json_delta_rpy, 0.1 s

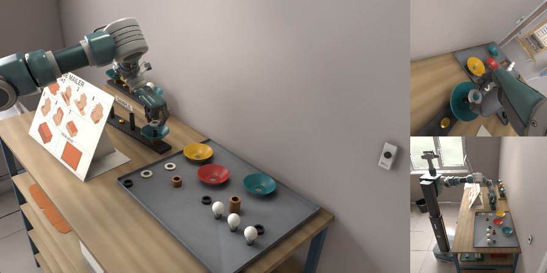R 246 -640 117, -2 1 -100, -80 -61 1, 32, tips 15 19 124, 24 66 125, 7 67 125, -10 42 59, -21 40 53. Base. Camera -910 -245 787, 76 -39 -52, -44 -90 3

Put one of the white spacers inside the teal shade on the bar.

{"arm": {"position": {"x": 4.3, "y": -0.3, "z": -7.6}, "rotation": {"roll": 0.8, "pitch": 2.7, "yaw": -0.1}, "grip": 0.18}}
